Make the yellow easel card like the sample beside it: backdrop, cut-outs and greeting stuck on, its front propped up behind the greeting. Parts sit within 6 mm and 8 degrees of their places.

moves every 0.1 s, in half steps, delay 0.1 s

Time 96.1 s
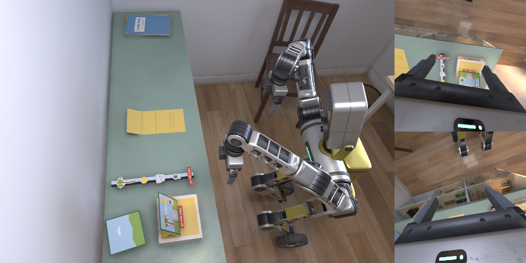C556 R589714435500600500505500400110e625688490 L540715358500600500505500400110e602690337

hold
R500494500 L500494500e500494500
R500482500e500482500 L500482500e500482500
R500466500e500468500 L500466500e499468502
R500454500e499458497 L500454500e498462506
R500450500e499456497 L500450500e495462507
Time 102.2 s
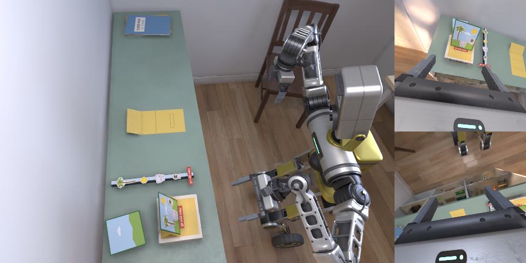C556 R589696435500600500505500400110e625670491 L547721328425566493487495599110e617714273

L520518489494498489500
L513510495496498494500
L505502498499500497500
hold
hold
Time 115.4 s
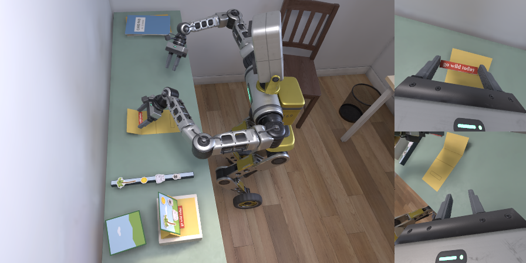C556 R476754517470570435418517555038e558716583 L445764439431571487481500598089e521728385

L499500502 B500500564
B500500559
B500500552
B500500546
B500500539
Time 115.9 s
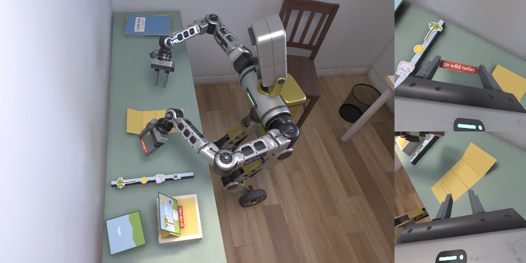C556 R466754486487570429407517534038e530716569 L454764403436571471459500591089e541728368

R499500502 L499500502 B500500532
B500500524
R501500503500502500500 B500500516
R501500503 L499500502 B500500507
hold
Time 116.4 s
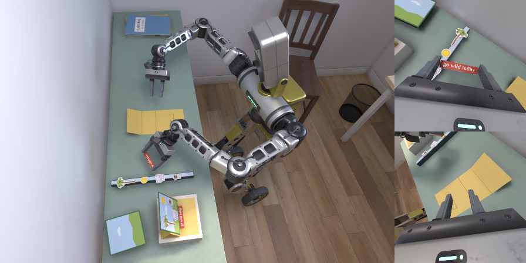C556 R464754471494570428404517524038e519717561 L462764387439571464449500586089e552728362

hold
hold
hold
L504486517500506500500
L510474539501512498500
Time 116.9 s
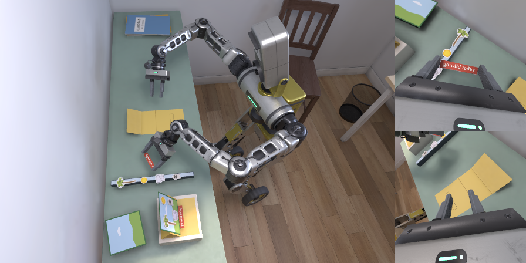C556 R464754471494570428404517524038e519717561 L462764387439571464449500586089e552728362

L518476566501514498500
L522486586501514498500
L525492595500512500500
L526496598500514500500
L525502595500514500500
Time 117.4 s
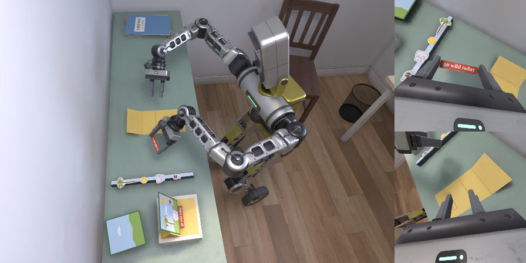C556 R464754471494570428404517524038e518717561 L468759408436571472460500592089e549726367

L525506595500514500500
L527510596500514500500
L527510596500514500500
L525514595500514500500
L525518595500514500500
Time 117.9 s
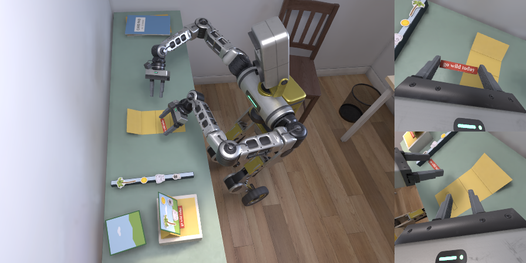C556 R464754471494570428404517524038e518717561 L475761435432571481473500596089e543726379

L524524593500514500500
L523528588502514501500
L519532569502514501500
L512532544500512500500
L504520521500508500500
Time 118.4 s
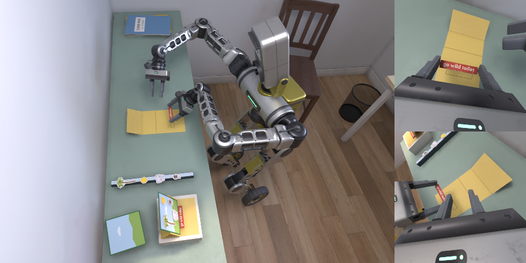C556 R464754471494570428404517524038e518717561 L481768457430571490486500599089e540730393

L502506505
hold
hold
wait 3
R496476500 L500526500
R484452502 L499554502
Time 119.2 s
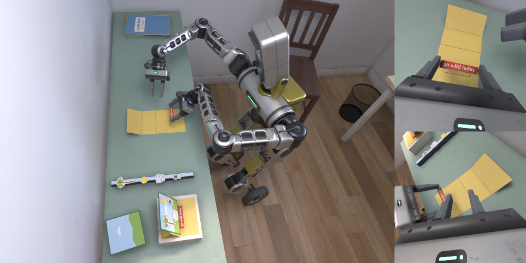C556 R464754471494570428404517524038e518717561 L481770459430571492488500599089e540731394

R455448505500502500500 L499562502
R426460510500502500500 L501556503
R410494512 L502540501500498500500
R406528512499502502500 L502520501
R412556513 L500508500
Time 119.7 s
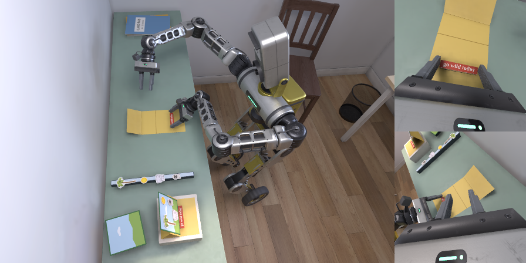C556 R449745473494570429404517524038e512712553 L481784459430571491487500599089e540738395

R425572512 L500506500
R442586508e468528458
R456594507e474532463 L500502500
R472584505501502503500
R487562501 L500500500500500500511
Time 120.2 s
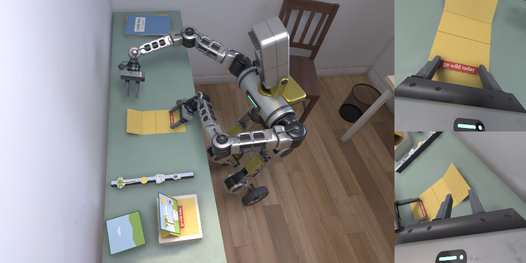C556 R431765476493569428405516525038e501718540 L481785459430571491487500599089e540739395

R496532500500502500500
R499510502500502500500
hold
L500498500
L504490502
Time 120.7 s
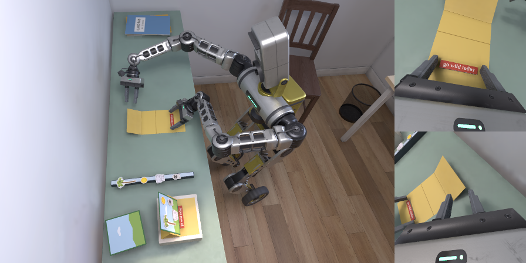C556 R429773476492570429405515526038e500722539 L481785459430571491487500599100e540739395

L508482501500502500500
L506486500
hold
hold
L500500500500500500460
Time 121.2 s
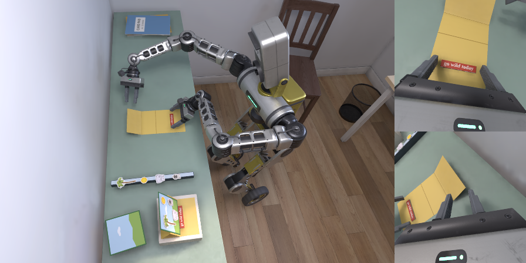C556 R429773476491570429405515526038e500722539 L483783459430571491488500599100e540737395

L500500500500500500460
L500500500500500500464
hold
hold
L500504500
L500510500
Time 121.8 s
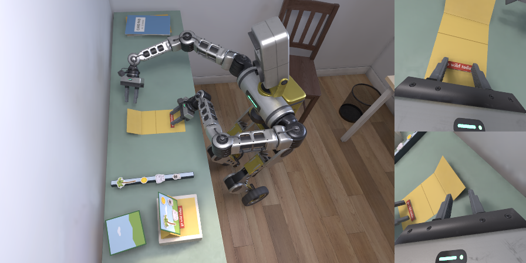C556 R429773476491570429405515526038e500722539 L483783459430571491488500599056e540737395

L500512500
L500510500
hold
hold
R498512488
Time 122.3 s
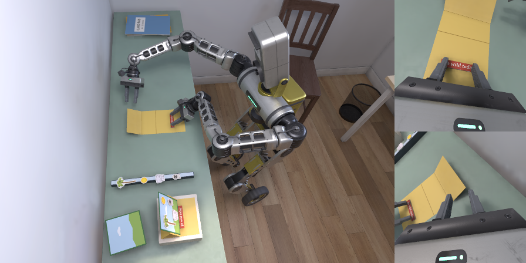C556 R429773476491570429405515526038e500722539 L483784459430570491488500599056e540738395

R496522479501502498500
R495524476
R497524477499502497500
R496524474499502497500
R496522479
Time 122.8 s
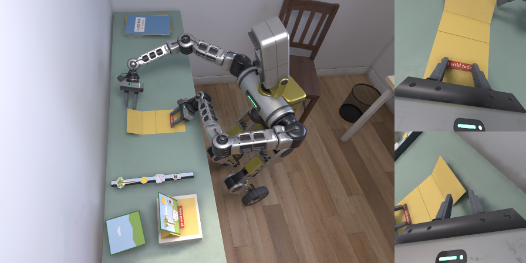C556 R428778471492570429405517527038e498724535 L483784459429570491488500599056e540738395

R507502488500490506500
R522482499502476512500
R532468507503472512500
R535466509502472512500
R539470510500472511500
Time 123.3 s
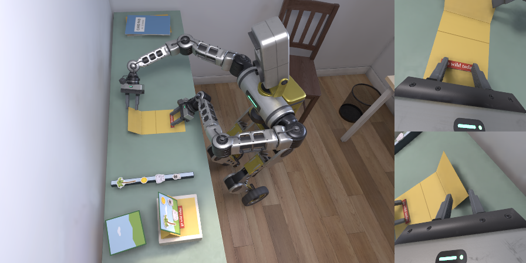C556 R432777469497570429402511515038e499723535 L483784459429570491488500599056e540738395

R539476510500474511476
R529488508501474509500
R517502505501476509500
R509526499500486504500e495502491
R504544495
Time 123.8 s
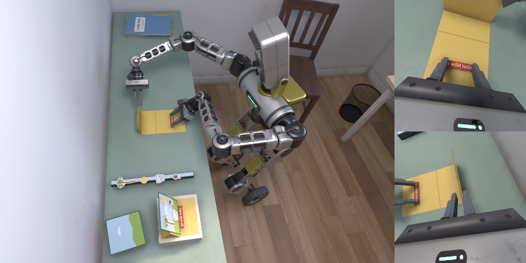C556 R441772471507571430401500490014e501722540 L483784459429570491488500599056e540738395

R503552493
R504552495500500500500
R503532497
hold
hold
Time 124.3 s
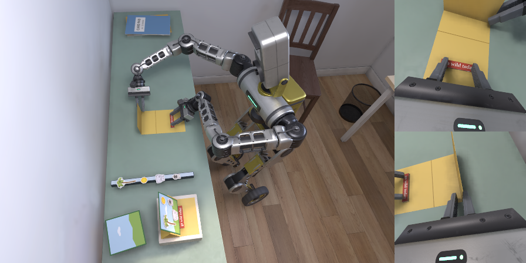C556 R442784470508571430401500488014e500726538 L483784459430570491488500599056e540738395

R500500500500500500486
hold
hold
R500500500
hold
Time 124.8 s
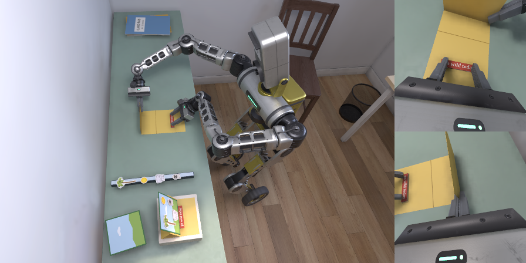C556 R442784470508571430401500488000e500726538 L483784459430570491488500599056e540738395

hold
R500488500500500504500
R504476502500500511500
R508466501497500516500
R514460502499500519500
R521458502498500521500
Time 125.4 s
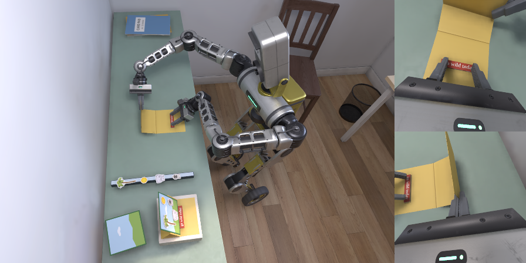C556 R443778470501570429401490488000e502724543 L483784459430570491488500599056e540738395

R526460505497498523500
R533466505498498521500
R536470507498500521500
R541476506498500521500
R543482505498500521500
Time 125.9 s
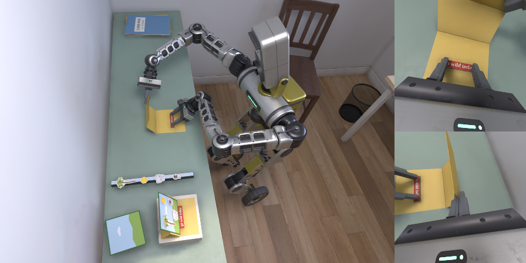C556 R452768471487567427406469489000e512721556 L483784459429570492488500599056e540738395

R547488507498498521500
R549494508498498521500
R548502505498500521500
R546508504497498518500
R540510504497498516500
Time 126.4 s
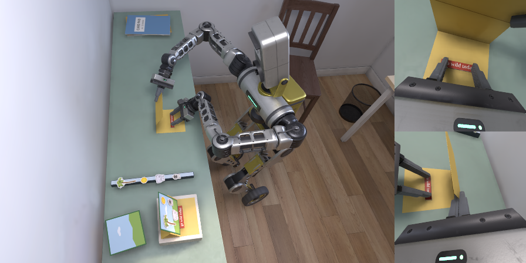C556 R465766473473561426414450490000e525726567 L483784459429570492488500599056e540738395

R529510504499498513500
R514506502
hold
hold
hold
L500500500
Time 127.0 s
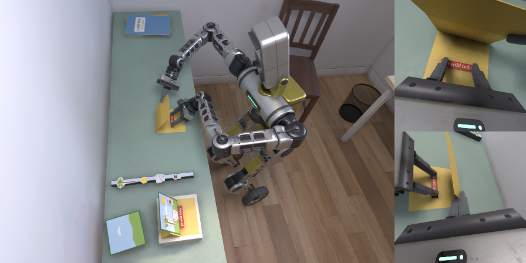C556 R470767473469559425418443490000e532729571 L483784459429570492488500599056e540738395

L503494499503498499500
L513478499512488497500
L525462498522478494462
L532446492525474493500
L530430485525472493500
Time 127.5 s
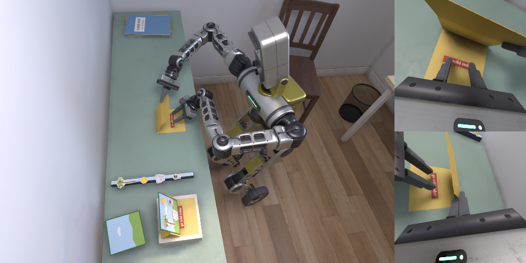C556 R470767473469559425418443490000e532729571 L487778459433574492477489597026e540738393

L524420480525472493500
L513420475524472495500
L495422472524472495500
L481430473525468493500e500466489
L484458480531458498500e500470496
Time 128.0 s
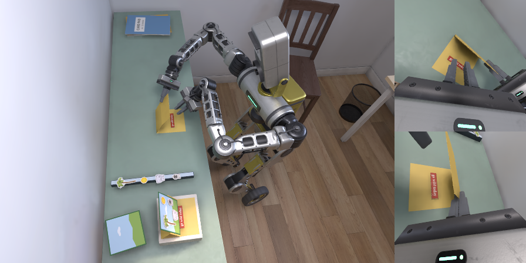C556 R470767473469559425418443490000e532729571 L490757452439579493451470582018e541733389

L494486493540446504500e500492500
Re502502501 L498500499543442505500e501494498
L499502502543440505500
R500502500 L500500500543440505500e499498502
L497500501543442505500
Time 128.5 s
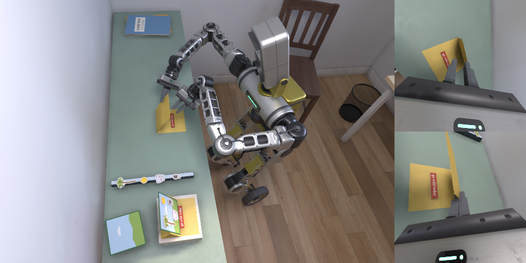C556 R470767473469558425418443490000e532729571 L488753451441581493422446530018e541729388

L481494494534452501500e499500502
L469492491526466496500e497498512
L476492494512482497500
hold
L500500500500500500500
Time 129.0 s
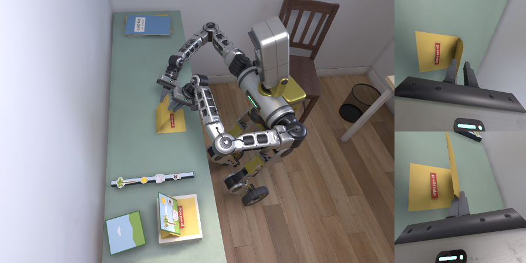C556 R470767473469558425418443490000e532729571 L483752450444582493418443490018e540729390

hold
L498502499
L492510499
L486520496
L484524497
L484524497
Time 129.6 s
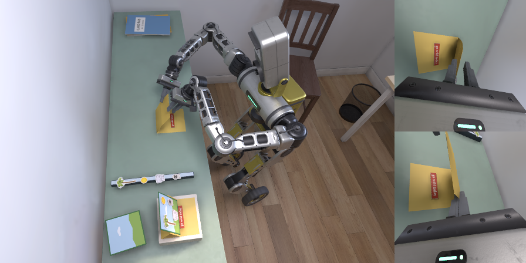C556 R470767473469558425418443490000e532729571 L482754449444582493418443490018e540730390

L490514498
hold
hold
L500500500502500501482
hold
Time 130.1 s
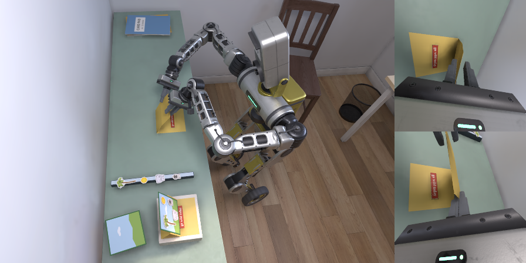C556 R470767473469558425418443490000e532729571 L480757449444582493418443490018e540732390

hold
hold
R500502500500500500500
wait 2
R500502500500500500514
hold
R500500500
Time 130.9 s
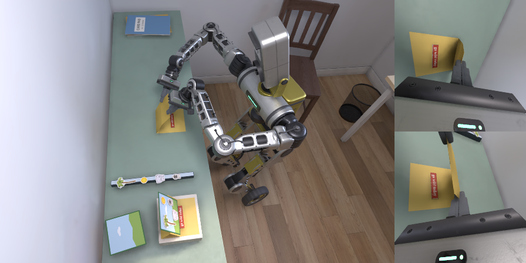C556 R470767473469558425418443490008e532729571 L480757449444582494418443490000e540732390

hold
R496508500501500498500
R487524499501500492500
R481536499502500486500
R481538499503500484500
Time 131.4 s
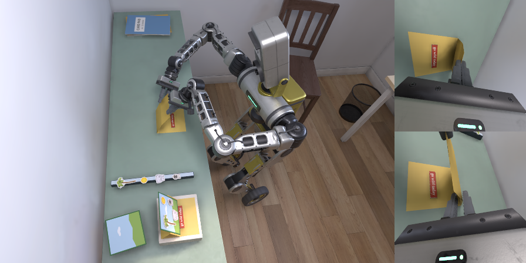C556 R469770473471559425417446490014e530728570 L480757449443582494418443490000e540732390

R481538499502500486500
R481538499502502486500
R486530498501502487500
R494514500
hold
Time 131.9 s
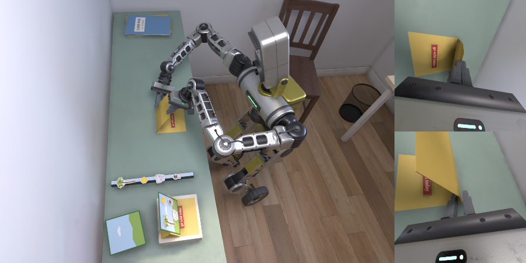C556 R464780473479564426410458490014e522726565 L480757449443582494418443490000e541732389

hold
R500500500500500500486
hold
hold
L500500500
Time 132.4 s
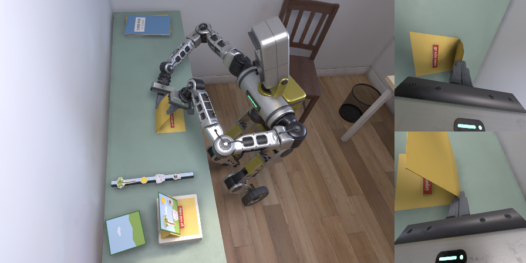C556 R463780473479564426410459490000e522726565 L480757449444582494418443490000e541732389

L500500500498498499512
hold
hold
hold
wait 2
L506482502
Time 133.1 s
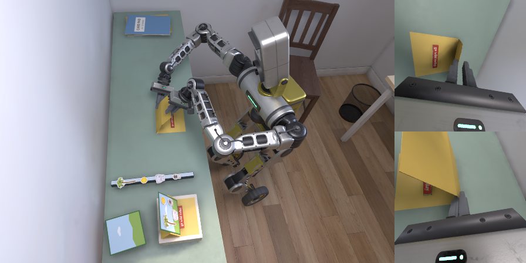C556 R463780473479564426410459490000e522726565 L480757449444582493418443490012e540732390

L509466504499502502500
L494480504499502508500
L476506501500500515500
L477530503498500521500
L491544505496500524500
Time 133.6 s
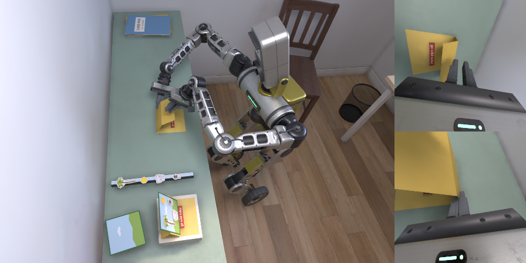C556 R463780473479564426410459490000e522726565 L478754449439579493422439491012e540730390

L511548505499500517500
L526546505500500506500
L524550504
L513554501
L498554499
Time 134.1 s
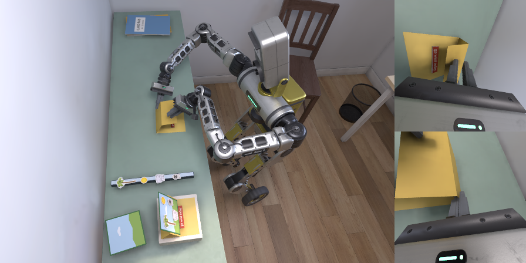C556 R463780473479564426410459490000e522726565 L481767451430571491430429492012e542739387

L486552498
L481540499
L482528497
R502500501500500506500 L493514497
R503500499500500511500 L504506500
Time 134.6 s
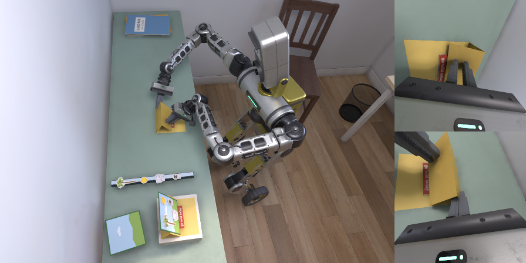C556 R463780473479564426410459490000e522726565 L478779450430571491430429492012e543745388

R504502500500500511500 L508502501
R504502502498500510500 L506504500
hold
R500500500
hold
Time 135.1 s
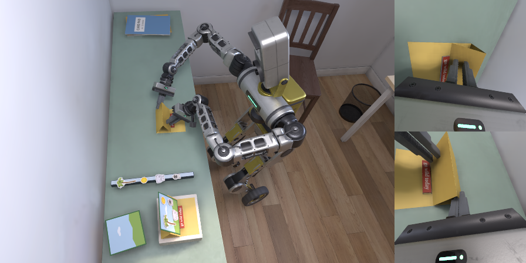C556 R464780473474562426413451490000e524727566 L479780450430571491430429492012e543745387

hold
hold
L504494502
L510490502
L508492501
R500500500499498502510
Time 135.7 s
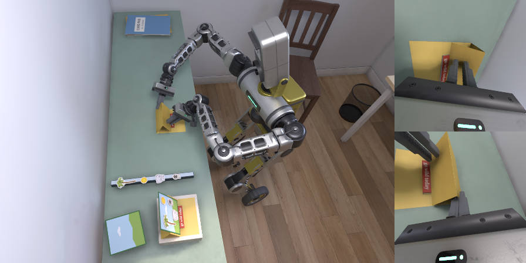C556 R464780473474562426413451490000e524727566 L480779450430571491430429492012e543745387

R500500500499500502509
R500500500500500500500
hold
R501498503 L502498501
R504490517 L514486502
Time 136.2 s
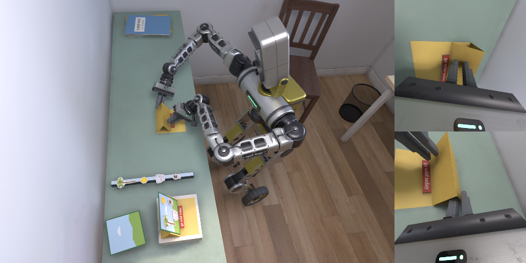C556 R464780473474561425414450490008e524727566 L480778450430571491430429492012e543745387

R506480531 L529472504
R511472540 L533466505
R513470540 L531468504
R509480525 L518480503
hold
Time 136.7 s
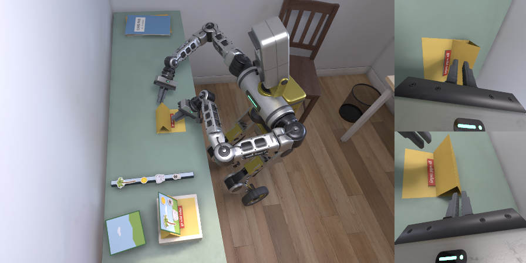C556 R466775481474561426414450490008e532729571 L487772451430571491430429492012e543742386

L500502500
hold
hold
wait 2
R501486503515496500540 L493490475500490500528
R502470505530490500540 L486482446501478498500e501482481
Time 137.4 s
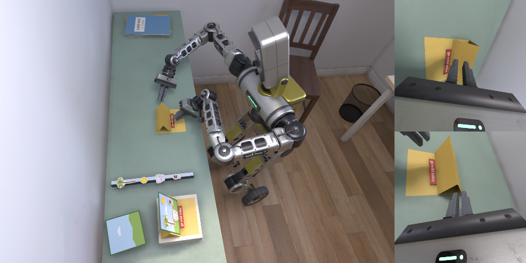C556 R467774482474561426414450490008e533729571 L488771451430571491430429492012e543742386

R505452509537488500540 L478478419499474497500e506478466
R506442511537488500516 L472480401498474499500
R509436515535488500500 L470482392498474499500
R513436516536488498500 L469484389498472499500
R517436520535486495500 L470486392497474501500
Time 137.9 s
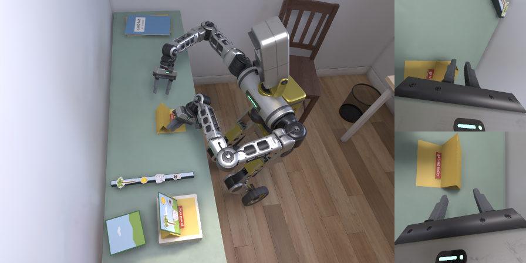C556 R468761485481582446416458466060e527725568 L481766429435572475432430476036e545738377

R520438524535484495500e472462475 L470488392497474503500
R526440526535484495500e476456475 L470488392497474503500
R529446530535484493500 L470490392497474503500
R535470536534484492500 L470490392497474503500
R536494539532482492500 L472492392497474503500
